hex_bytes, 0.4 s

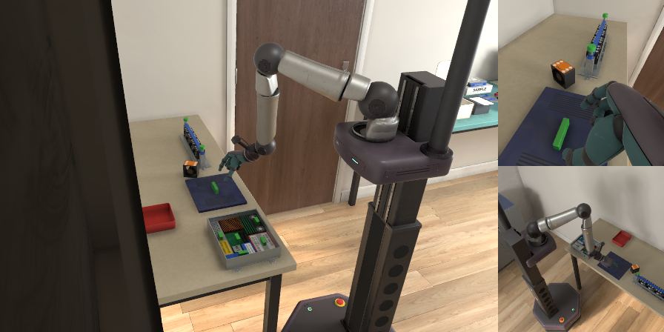R -74 866 1421, -52 83 -18, -32 1 95, 46, tips 15 5 124, 15 88 125, 7 44 74, -10 40 66, -21 39 59. Base. Camera 1801, 2 50 86, 100 -3 0

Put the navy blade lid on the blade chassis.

7F97F88178087EE7EA862800800800800800800800800800800800800800800800800800800
